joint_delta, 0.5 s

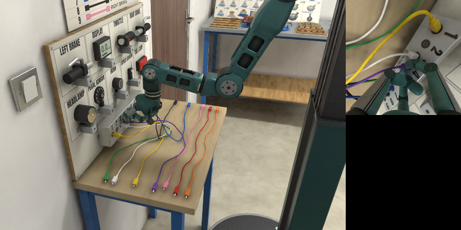R joints -5 16 86 0 -102 5, 568 33 899, 66 0 -75, 75 0 66, 21, tips 0 29 103, 11 7 150, -12 7 149. Torso joints 778. Base. Camera 116 970 1511, 25 -83 -50, -96 -29 0

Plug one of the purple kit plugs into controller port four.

R501507491500508500515t500500500i509505501m490505501
